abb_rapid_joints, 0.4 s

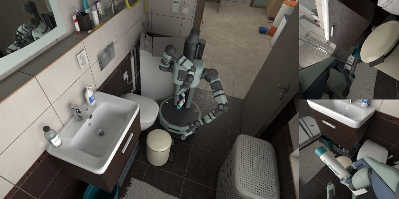R joints 153 -8 67 108 62 -32 119, 419 42 845, 45 44 -78, 10 -89 -44, 9, tips 13 26 105, 18 48 105, 3 47 105, -11 45 102. L joints 62 38 48 88 -38 23 -111, 492 123 435, 41 -14 -90, -70 59 -41, 0, tips 18 -37 68, 15 -40 104, 5 -37 62, -8 -34 56. Torso joints 478. Camera 1438 140 1901, -65 -24 -72, -36 93 1
T_ROB_R: MoveAbsJ [153.2,-7.9,66.6,107.6,62.2,-32.1,119.0], vmax, fine, tool0;
T_ROB_R: g_MoveTo 8.7;
T_ROB_R: Set_thumb [12.7,26.4,104.5];
T_ROB_R: Set_index [17.9,48.5,105.5];
T_ROB_R: Set_middle [2.6,47.0,104.8];
T_ROB_R: Set_ring [-10.5,45.2,101.9];
T_ROB_L: MoveAbsJ [61.7,37.7,47.5,87.8,-38.0,22.6,-111.2], vmax, fine, tool0;
T_ROB_L: g_MoveTo 0.0;
T_ROB_L: Set_thumb [17.6,-37.1,67.6];
T_ROB_L: Set_index [14.5,-39.6,104.4];
T_ROB_L: Set_middle [5.0,-37.0,62.4];
T_ROB_L: Set_ring [-8.3,-33.8,55.7];
Set_torso [477.8];

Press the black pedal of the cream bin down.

T_ROB_R: MoveAbsJ [153.6,-7.8,66.7,107.3,62.4,-32.6,118.5], vmax, fine, tool0;
T_ROB_R: g_MoveTo 0.0;
T_ROB_R: Set_thumb [16.6,66.5,81.0];
T_ROB_R: Set_index [15.3,19.6,88.4];
T_ROB_R: Set_middle [3.6,38.3,100.2];
T_ROB_R: Set_ring [-9.8,40.2,99.9];
T_ROB_L: MoveAbsJ [62.3,38.1,47.5,88.8,-37.7,22.9,-111.3], vmax, fine, tool0;
T_ROB_L: Set_thumb [18.3,-37.8,67.9];
T_ROB_L: Set_index [13.9,-40.4,104.6];
T_ROB_L: Set_middle [5.0,-37.0,62.3];
T_ROB_L: Set_ring [-8.1,-33.8,56.0];
Set_torso [435.5];
